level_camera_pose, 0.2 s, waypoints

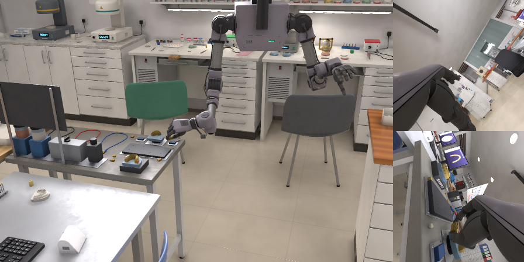R -168 905 1977, -65 68 33, -73 -44 -53, 8, tips 14 29 124, 22 61 126, 5 44 67, -12 41 59, -27 39 54. L 654 582 1774, 14 57 -81, 28 76 59, 96, tips 15 12 123, 26 -105 124, 5 -106 125, -16 -106 122, -40 -102 103. Base. Camera 958, -1 40 91, 100 3 0
R458726744435568533427456447008t500500500i500500500m500500500r500500500l500500500 L663645693514557419528576559096t500500500i500500500m500500500r500500500l500500500 B500500500

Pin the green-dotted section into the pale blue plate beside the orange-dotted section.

R457726743442576530420455460000t501506499i500494498l500500501
